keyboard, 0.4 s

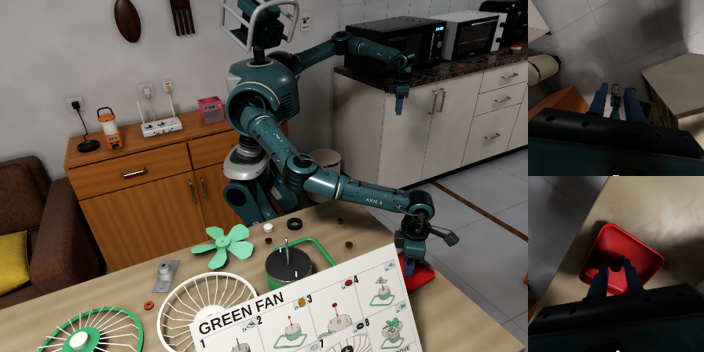R 335 734 672, 0 100 0, -28 0 -96, 28. L 521 563 1378, 0 100 0, -22 0 -97, 29. Base. Camera 759, -4 52 85, 100 9 0

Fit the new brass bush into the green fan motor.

R> r10
